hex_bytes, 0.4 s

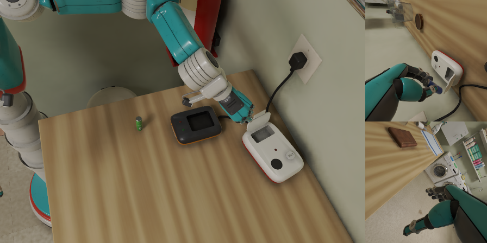R -273 482 173, 0 100 0, 33 0 -94, 63, tips 10 -8 81, 14 69 82, 3 70 83, -8 70 80, -19 69 68. L 165 540 341, 49 77 40, -54 -9 83, 8, tips 11 -22 82, 14 -40 83, 1 -40 83, -7 -27 44, -14 -26 40. Camera 678, 6 86 50, 100 -7 0

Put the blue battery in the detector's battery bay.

7FE8049EF800800800000800800800800800800800800800800800800800800800800800800800800800FFF800800800800800800800800800800800800800800800
